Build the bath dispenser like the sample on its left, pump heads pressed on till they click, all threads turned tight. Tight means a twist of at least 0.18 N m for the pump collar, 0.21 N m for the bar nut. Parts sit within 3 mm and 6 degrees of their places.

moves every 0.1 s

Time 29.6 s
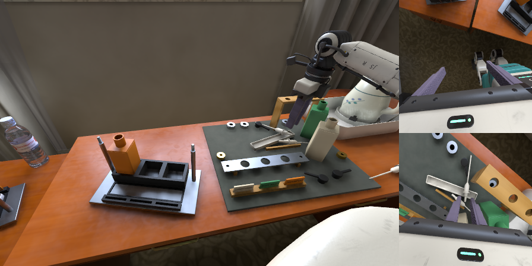C538 R581591379495600507579500561028e611538306 L406519229500600500583500556128e411480160 E466537

R499523501
R499521501501500501500
R499518501
R500513501
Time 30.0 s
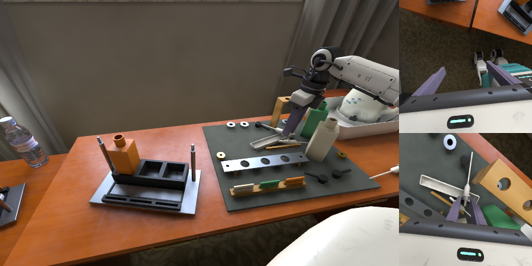C538 R580599379494600507579500561028e612539305 L406519229500600500583500556128e410480160 E466537

R500507500
R500502500500500500472
hold
hold
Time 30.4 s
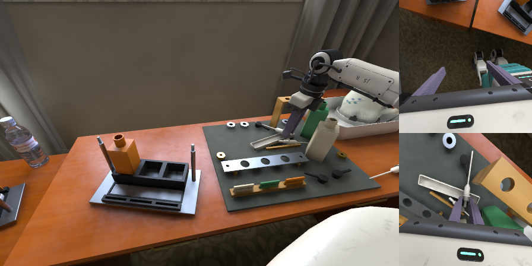C538 R580600379494600507579500561013e612540305 L406519229500600500583500556128e410480160 E466537

hold
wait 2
R500499500
R500492500
R499485500
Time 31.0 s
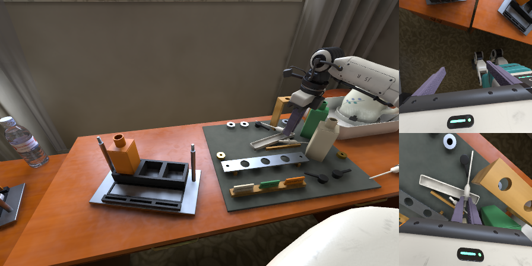C538 R581599379494600507579500561012e612540305 L406519229500600500583500556128e410480160 E466537

R495481499
R490481496
R478481491
R465480487
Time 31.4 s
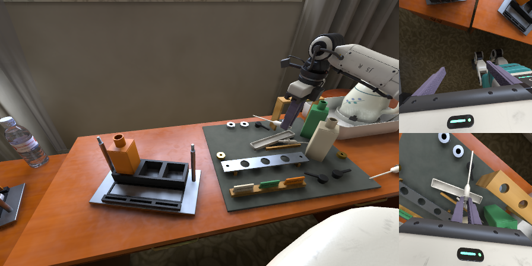C538 R575591377494600508579500561012e611538306 L406519229500600500583500556128e410480160 E466537

R454479484499500500500
R449479481497502502500
R446480479493506505500
R445480477489511507500
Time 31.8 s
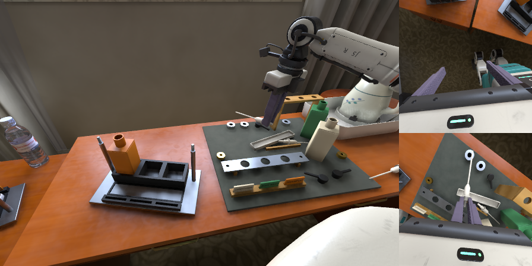C538 R554582369492600503582505558012e606532311 L406519229500600500583500556128e411480160 E466537

R444480476484516509500
R443480476480519511500e476480517
R442479476477520511500e474480516
R443477477475521509500
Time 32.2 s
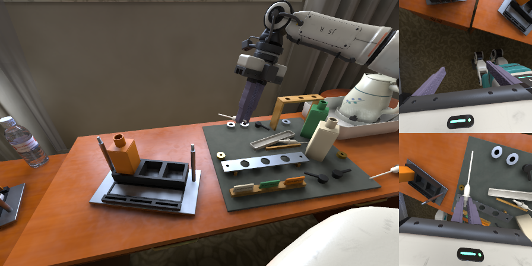C538 R529573358476595480591529529012e596523319 L406519229500600500583500556128e411480160 E466537

R443475478474520507500
R444473478473519506500
R445470479472518505500
R446468481471517503500
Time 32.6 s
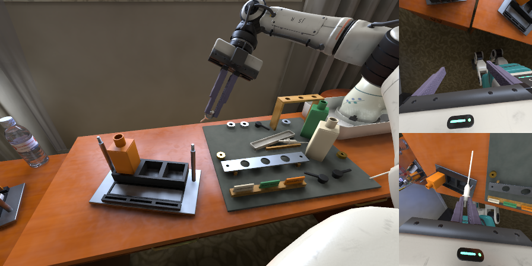C538 R502559348457576450590539483012e582519325 L406519229500600500583500556128e411480160 E466537

R446466483470515501500e464494512
R447464485469514500500
R448462486469512499500
R449462487469510498500
